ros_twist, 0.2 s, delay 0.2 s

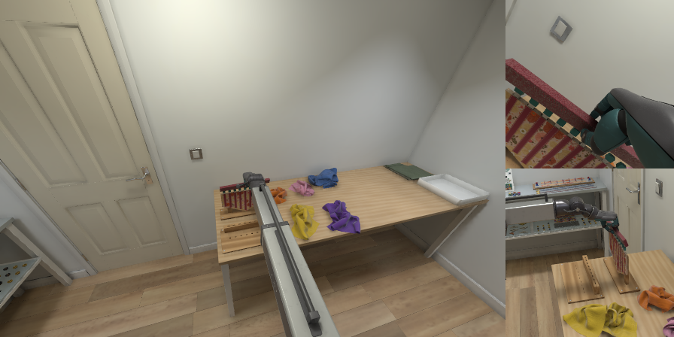R 897 -12 1052, 34 0 -94, 94 1 34, 0, tips 15 37 121, 16 62 122, 7 32 70, -8 29 64, -17 31 57. Base. Camera 42 150 1694, 83 -20 -51, -23 -97 0

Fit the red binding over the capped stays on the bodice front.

twist: {linear: {x: -0.004, y: 0.007, z: -0.023}, angular: {x: 0.08, y: -0.01, z: -0.16}}
gripper: {position: 0.000}
thumb: {thumb_x: 0.000, thumb_y: 0.000, thumb_z: 0.000}
index: {index_x: 0.000, index_y: 0.000, index_z: 0.000}
middle: {middle_x: 0.000, middle_y: 0.000, middle_z: 0.000}
ring: {ring_x: 0.000, ring_y: 0.000, ring_z: 0.000}
little: {little_x: 0.000, little_y: 0.000, little_z: 0.000}
cmd_vel: {linear: {x: 0.000, y: 0.000}, angular: {z: 0.00}}
